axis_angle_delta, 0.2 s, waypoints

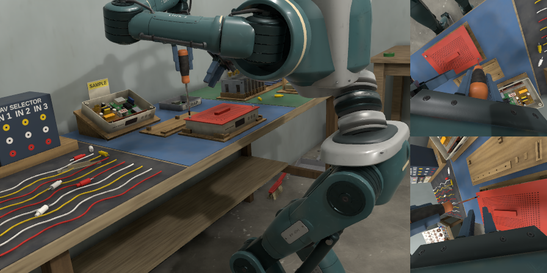R 388 -11 146, 17 65 -74, -1 -75 -66, 19. L 410 79 209, -1 -1 -100, 68 73 -1, 29. Base. Camera -387 975 376, 60 -73 -31, -79 -61 -8

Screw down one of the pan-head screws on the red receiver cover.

right position: 0.0 0.0 0.0; rotation: -0.94 -0.33 -0.09 0.4
left position: 0.0 -0.2 0.1; rotation: 0.02 0.00 1.00 28.9; gripper: 0.0
base: 0.0 0.0 0.0
